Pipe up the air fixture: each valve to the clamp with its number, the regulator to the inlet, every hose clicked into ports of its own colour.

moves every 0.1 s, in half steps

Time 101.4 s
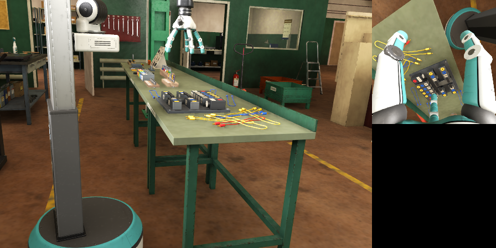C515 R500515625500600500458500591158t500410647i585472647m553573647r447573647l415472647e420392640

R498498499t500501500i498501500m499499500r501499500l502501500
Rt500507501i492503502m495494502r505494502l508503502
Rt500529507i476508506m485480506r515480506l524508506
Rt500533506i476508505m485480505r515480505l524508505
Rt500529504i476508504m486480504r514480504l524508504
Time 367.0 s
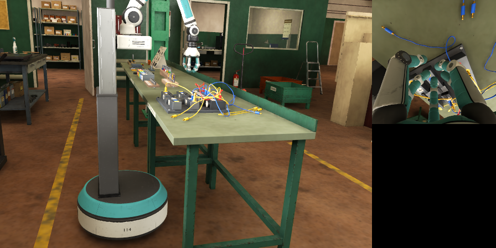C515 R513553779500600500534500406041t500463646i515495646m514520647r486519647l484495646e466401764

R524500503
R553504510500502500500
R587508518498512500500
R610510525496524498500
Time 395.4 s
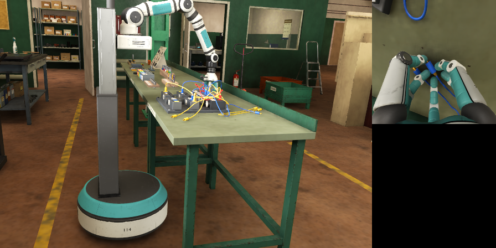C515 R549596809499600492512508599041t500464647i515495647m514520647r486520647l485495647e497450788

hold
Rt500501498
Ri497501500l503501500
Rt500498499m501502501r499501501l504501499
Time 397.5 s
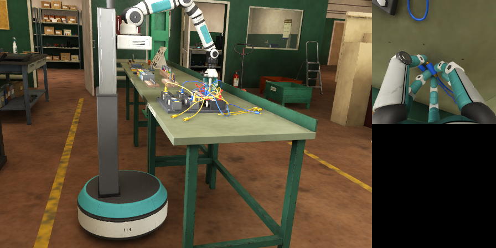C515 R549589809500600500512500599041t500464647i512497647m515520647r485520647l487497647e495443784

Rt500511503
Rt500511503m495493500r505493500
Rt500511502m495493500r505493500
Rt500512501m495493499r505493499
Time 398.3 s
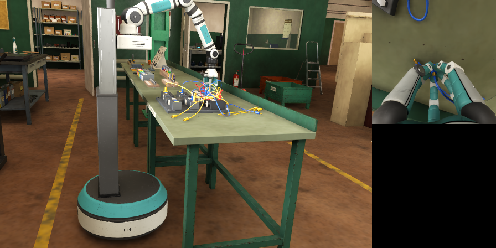C515 R549589809500600500512500599010t500485651i512496647m507509649r493509649l487496647e495443784

Rt500503495m496495496r505494495
Rt500497497m494493494r505495495
Rt500494497m494492494
Rt500502494m492491492r506493494
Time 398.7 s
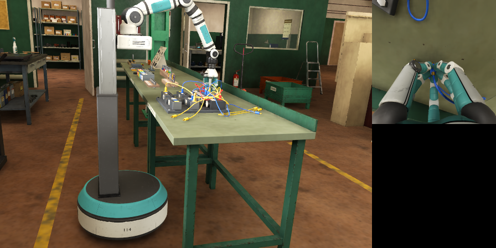C515 R549589809500600500512500599010t500482648i512495647m506508647r494508648l487495647e495443784

Rt500508494m491490492r507492493l503503498
Rt500508498i497503498m490489491r509490492
Rt500509501m498500500r503499500
Rt500511500r504498499
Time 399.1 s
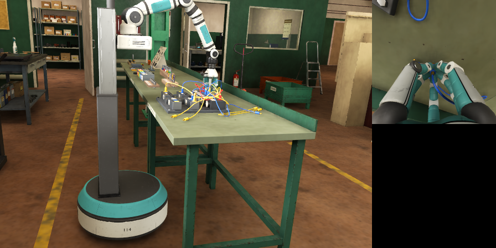C515 R549589809500600500512500599008t500486648i512496647m506508648r493509648l486496647e495443784

Rt500511500m496499500r506497499l504502498
R498490498t500516495i496501498m495495498r508492496l504500498
R498468498t500517492i496500498m493491495r509488492l504499498
R498440498t500517488m491486491r510483488
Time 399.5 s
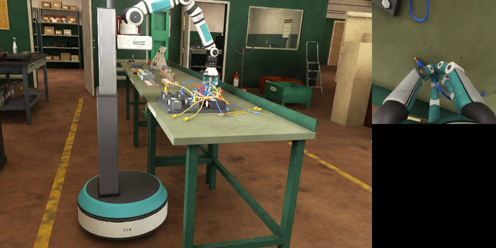C515 R549585809500600500512500599009t500490650i512497646m507511650r494512650l487497646e494441784

R498408498t500509491m491484489r510483488l503499499
R499388494t500502494i497499499m491485490
R498380482t500502493i496500499r510484490
R496386461500498500500
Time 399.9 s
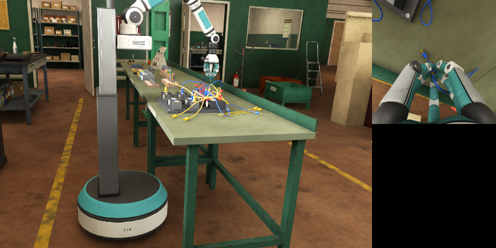C515 R549564808500600500512500599007t500485647i512494647m507507648r494508648l488494646e487425780

R496406431t500506499
R495432405500496502500t500512500i495503498
R493460386500496502500t500514499i494503497m491491493l504503498
R492482378500496500500t500516497
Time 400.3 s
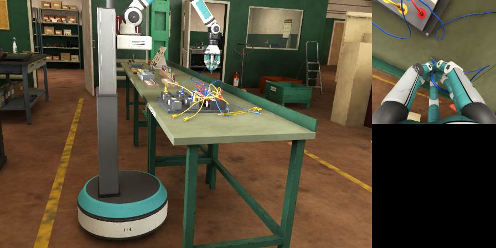C515 R548548785500600500510500600006t500485651i512494648m507506648r494507648l487495647e480412768

R490496376t500523490l505501497
R490498376498496500500t500526485l505500498
R490498374
R490498374500496500500
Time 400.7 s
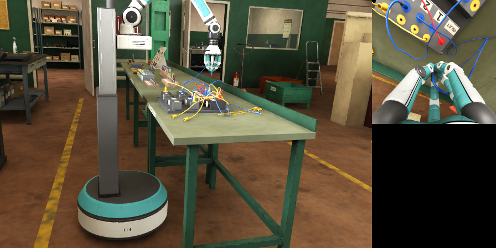C515 R546548758500600500507500600007t500488650i512496647m506509649r494510649l487495647e478409755

R490500374500496502500t500499496
R490500376498496502500t500492498i495500498l504499499
R490498376t500489498l504500499
R490502378498498500500t500500493i495503497m491491493r511489491l504504498
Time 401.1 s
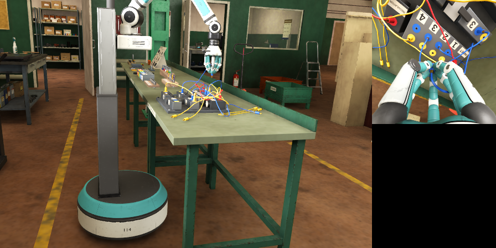C515 R544548731500600500504500600008t500479648i512493648m506504647r494504647l487492648e478408743

R491516380t500511492r510490492l505506497
R492536392500498500500t500521491i495505497m491493494r510491492
R495562423t500517496
R495574453t500517493r510489491l506502497
